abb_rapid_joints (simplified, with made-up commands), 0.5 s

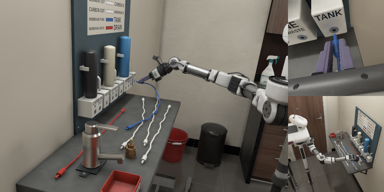R joints 82 87 -80 64 -77 44 -23, 836 -510 110, 83 -4 -55, -5 -100 -2, 13. Torso joints 580. Camera 569 839 466, 17 -93 -31, -98 -20 7
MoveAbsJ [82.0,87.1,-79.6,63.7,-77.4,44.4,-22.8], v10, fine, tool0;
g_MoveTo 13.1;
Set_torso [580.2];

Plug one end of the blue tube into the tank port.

MoveAbsJ [79.3,87.2,-79.3,60.0,-77.0,44.5,-24.1], v30, fine, tool0;
g_MoveTo 0.0;
